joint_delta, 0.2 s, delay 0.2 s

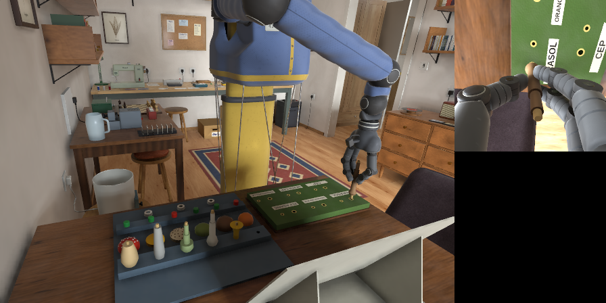R joints 87 15 -114 99 -66 -7 -8, 676 39 871, -1 1 -100, -100 -1 1, 5, tips 0 -13 177, 15 13 178, -15 14 178. Torso joints 850. Base. Camera 1310 -721 1293, -86 35 -36, 37 93 3

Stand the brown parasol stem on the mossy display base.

R495499498496503496497495t500504498i500496499m500496499 B500500500
